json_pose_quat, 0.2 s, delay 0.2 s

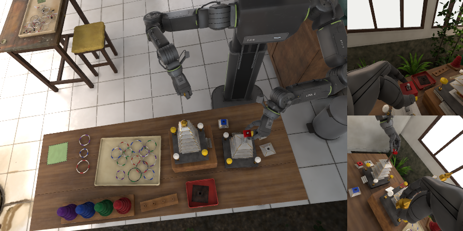R 372 -373 1172, 0 0 -100, 89 45 0, 18, tips 12 24 104, 19 54 105, 6 55 105, -9 36 47, -18 35 43. L 554 -116 1106, 1 -65 -76, -100 -3 1, 15, tips 13 -20 104, 13 -57 105, 5 -37 53, -8 -35 47, -18 -36 43. Base. Camera 892 -304 2073, -41 -13 -90, -1 99 -14
{"right": {"position": [0.372, -0.373, 1.172], "rotation": [0.002, -0.525, -0.851, 0.000], "gripper": 0.018, "thumb": [0.012, 0.024, 0.104], "index": [0.019, 0.054, 0.105], "middle": [0.006, 0.055, 0.105], "ring": [-0.009, 0.036, 0.047], "little": [-0.018, 0.035, 0.043]}, "left": {"position": [0.554, -0.116, 1.106], "rotation": [0.243, 0.674, -0.653, 0.245], "gripper": 0.015, "thumb": [0.013, -0.020, 0.104], "index": [0.013, -0.057, 0.105], "middle": [0.005, -0.037, 0.053], "ring": [-0.008, -0.035, 0.047], "little": [-0.018, -0.036, 0.043]}, "base": [0.000, 0.000, 0.000]}

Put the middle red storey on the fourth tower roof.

{"right": {"gripper": 0.003, "thumb": [0.013, 0.036, 0.101], "index": [0.018, 0.048, 0.103], "middle": [0.006, 0.049, 0.102], "ring": [-0.009, 0.036, 0.046], "little": [-0.018, 0.034, 0.043]}, "left": {"position": [0.553, -0.115, 1.028], "gripper": 0.000, "thumb": [0.014, -0.033, 0.101], "index": [0.015, -0.043, 0.102]}}
